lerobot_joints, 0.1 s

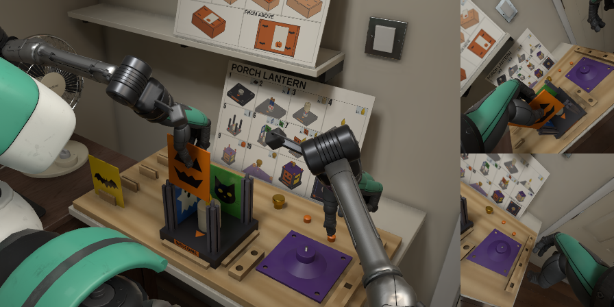R joints 90 77 -68 121 -110 78 -133, 493 -292 1045, 0 0 -100, 100 -6 0, 40, tips 15 19 124, 24 74 126, 7 74 125, -10 40 66, -21 40 59. L joints 125 32 -95 118 77 -80 77, 445 -3 1088, 5 4 -100, -98 21 -4, 0, tips 15 -39 124, 21 -54 125, 4 -51 125, -12 -49 121, -27 -49 109. Torso joints 242. Base. Camera -119 -508 1556, 69 51 -52, 59 -81 0
{"right_j1.pos": 89.9, "right_j2.pos": 77.3, "right_j3.pos": -67.7, "right_j4.pos": 120.6, "right_j5.pos": -110.1, "right_j6.pos": 77.9, "right_j7.pos": -133.4, "right_grip.pos": 41, "right_thumb_x.pos": 15.1, "right_thumb_y.pos": 19.2, "right_thumb_z.pos": 124.4, "right_index_x.pos": 24.2, "right_index_y.pos": 74.1, "right_index_z.pos": 125.7, "right_middle_x.pos": 6.6, "right_middle_y.pos": 73.9, "right_middle_z.pos": 125.0, "right_ring_x.pos": -9.7, "right_ring_y.pos": 40.3, "right_ring_z.pos": 66.3, "right_little_x.pos": -21.1, "right_little_y.pos": 39.5, "right_little_z.pos": 59.0, "left_j1.pos": 125.5, "left_j2.pos": 31.6, "left_j3.pos": -95.4, "left_j4.pos": 118.5, "left_j5.pos": 76.6, "left_j6.pos": -79.7, "left_j7.pos": 76.9, "left_grip.pos": 0, "left_thumb_x.pos": 15.1, "left_thumb_y.pos": -38.6, "left_thumb_z.pos": 124.3, "left_index_x.pos": 20.6, "left_index_y.pos": -54.0, "left_index_z.pos": 125.4, "left_middle_x.pos": 4.4, "left_middle_y.pos": -51.3, "left_middle_z.pos": 125.4, "left_ring_x.pos": -12.3, "left_ring_y.pos": -49.1, "left_ring_z.pos": 121.4, "left_little_x.pos": -27.2, "left_little_y.pos": -49.4, "left_little_z.pos": 108.7, "t1.pos": 241.6, "forward.pos": 0.0, "left.pos": 0.0, "turn_left.pos": 0.0}

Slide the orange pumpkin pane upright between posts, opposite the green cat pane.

{"right_j1.pos": 89.9, "right_j2.pos": 77.3, "right_j3.pos": -67.7, "right_j4.pos": 120.6, "right_j5.pos": -110.1, "right_j6.pos": 77.9, "right_j7.pos": -133.4, "right_grip.pos": 42, "right_thumb_x.pos": 15.3, "right_thumb_y.pos": 19.6, "right_thumb_z.pos": 124.3, "right_index_x.pos": 24.2, "right_index_y.pos": 73.7, "right_index_z.pos": 125.6, "right_middle_x.pos": 6.6, "right_middle_y.pos": 74.0, "right_middle_z.pos": 125.0, "right_ring_x.pos": -9.7, "right_ring_y.pos": 40.3, "right_ring_z.pos": 66.3, "right_little_x.pos": -20.9, "right_little_y.pos": 39.6, "right_little_z.pos": 59.1, "left_j1.pos": 125.2, "left_j2.pos": 31.6, "left_j3.pos": -95.6, "left_j4.pos": 118.7, "left_j5.pos": 76.1, "left_j6.pos": -79.6, "left_j7.pos": 77.3, "left_grip.pos": 0, "left_thumb_x.pos": 14.4, "left_thumb_y.pos": -45.5, "left_thumb_z.pos": 122.2, "left_index_x.pos": 20.3, "left_index_y.pos": -50.2, "left_index_z.pos": 124.0, "left_middle_x.pos": 3.8, "left_middle_y.pos": -48.8, "left_middle_z.pos": 124.1, "left_ring_x.pos": -12.2, "left_ring_y.pos": -48.8, "left_ring_z.pos": 121.3, "left_little_x.pos": -27.2, "left_little_y.pos": -49.3, "left_little_z.pos": 108.7, "t1.pos": 241.6, "forward.pos": 0.0, "left.pos": 0.1, "turn_left.pos": 0.0}
